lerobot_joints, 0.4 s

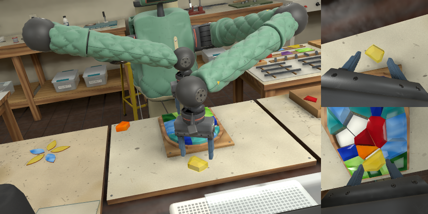R joints 116 28 -111 126 -76 71 92, 559 4 864, 0 0 -100, -3 -100 0, 62. L joints 106 20 -109 87 105 -78 35, 839 -29 853, 0 0 -100, -47 -89 0, 76. Torso joints 480. Camera 1546 -165 1371, -90 6 -43, 13 98 -13
{"right_j1.pos": 116.2, "right_j2.pos": 28.4, "right_j3.pos": -111.1, "right_j4.pos": 125.7, "right_j5.pos": -75.7, "right_j6.pos": 70.9, "right_j7.pos": 92.4, "right_grip.pos": 57, "left_j1.pos": 106.1, "left_j2.pos": 19.7, "left_j3.pos": -108.7, "left_j4.pos": 86.9, "left_j5.pos": 105.5, "left_j6.pos": -78.0, "left_j7.pos": 35.4, "left_grip.pos": 69, "t1.pos": 479.5}

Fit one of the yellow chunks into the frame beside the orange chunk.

{"right_j1.pos": 115.3, "right_j2.pos": 28.1, "right_j3.pos": -111.8, "right_j4.pos": 125.9, "right_j5.pos": -77.0, "right_j6.pos": 70.3, "right_j7.pos": 92.9, "right_grip.pos": 48, "left_j1.pos": 105.1, "left_j2.pos": 19.7, "left_j3.pos": -109.7, "left_j4.pos": 87.2, "left_j5.pos": 104.8, "left_j6.pos": -76.1, "left_j7.pos": 35.6, "left_grip.pos": 69, "t1.pos": 479.9}
